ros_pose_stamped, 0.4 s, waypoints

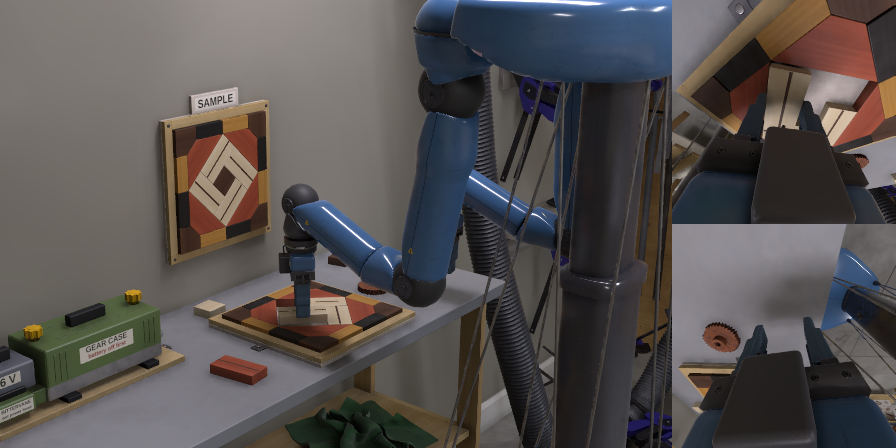R 352 -162 75, 2 0 -100, -98 -21 -2, 54. L 442 196 60, -1 0 -100, 71 -70 -1, 49. Base. Camera -868 1646 852, 61 -73 -30, -76 -64 0
right_pose: {position: {x: 0.3521, y: -0.1621, z: 0.0746}, orientation: {x: -0.777, y: 0.630, z: -0.007, w: 0.007}}
right_gripper: {position: 0.0537}
left_pose: {position: {x: 0.4424, y: 0.1961, z: 0.0602}, orientation: {x: -0.922, y: -0.388, z: 0.005, w: 0.003}}
left_gripper: {position: 0.0487}
base: {forward: 0.0000, left: 0.0000, turn_left: 0.000}

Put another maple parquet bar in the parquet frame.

left_pose: {position: {x: 0.4442, y: 0.1941, z: 0.0416}, orientation: {x: -0.921, y: -0.388, z: 0.017, w: 0.038}}
left_gripper: {position: 0.0389}
base: {forward: 0.0000, left: 0.0001, turn_left: 0.000}
